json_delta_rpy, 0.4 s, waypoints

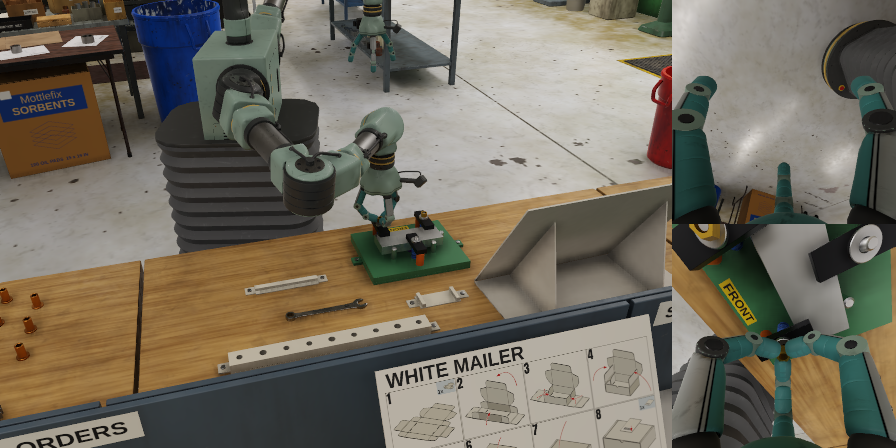R 362 -296 72, 0 0 -100, -66 -75 0, 8, tips 0 -13 131, 11 4 131, -11 5 132. L 375 476 235, 0 0 -100, 0 -100 0, 142, tips 0 82 147, 71 -41 147, -71 -41 147. Base. Camera 292 -1484 788, -2 86 -52, 100 1 -3

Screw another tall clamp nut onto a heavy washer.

{"right": {"position": {"x": 0.3, "y": -0.2, "z": -0.1}, "rotation": {"roll": -0.1, "pitch": -0.5, "yaw": -57.4}, "grip": 0.00, "thumb": {"thumb_x": 0.0, "thumb_y": 4.4, "thumb_z": -2.4}, "index": {"index_x": -6.4, "index_y": -4.4, "index_z": -5.2}, "middle": {"middle_x": 7.1, "middle_y": -4.3, "middle_z": -4.6}}, "left": {"position": {"x": 0.1, "y": 0.1, "z": -0.1}, "rotation": {"roll": 0.0, "pitch": 0.1, "yaw": 0.0}}, "base": {"forward": -0.2, "left": -0.1, "turn_left": 0.0}}
